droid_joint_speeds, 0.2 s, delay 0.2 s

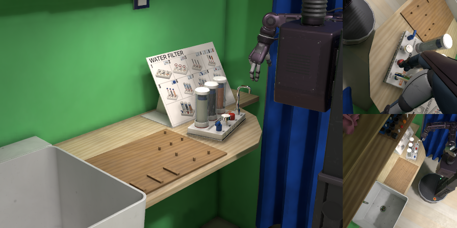R joints 96 89 -97 112 96 -77 -61, 369 -386 223, 6 -44 -90, 18 89 -42, 81, tips 13 -10 103, 20 88 105, 6 90 105, -8 34 55, -18 33 50. Torso joints 720. Base. Camera -405 1247 733, 56 -75 -36, -80 -60 0

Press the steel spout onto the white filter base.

[-0.02, -0.02, -0.02, -0.08, 0.02, 0.02, -0.06, 0.00, 0.000, 0.000, 0.000, 0.000, 0.000, 0.000, 0.000, 0.000, 0.000, 0.000, 0.000, 0.000, 0.000, 0.000, 0.000, 0.000, -0.100, 0.132, -0.01]
